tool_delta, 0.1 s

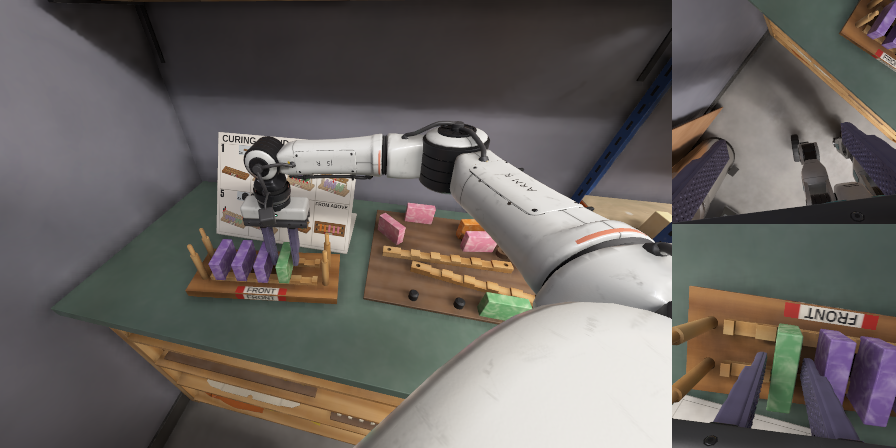R -121 457 416, 0 100 0, -100 0 6, 39. L -415 129 121, 0 100 0, 81 0 59, 128. Base. Head -36 40. Camera 533, 0 64 77, 100 0 0

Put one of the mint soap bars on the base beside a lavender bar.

R500500499500500500500 L500500500 B500500500
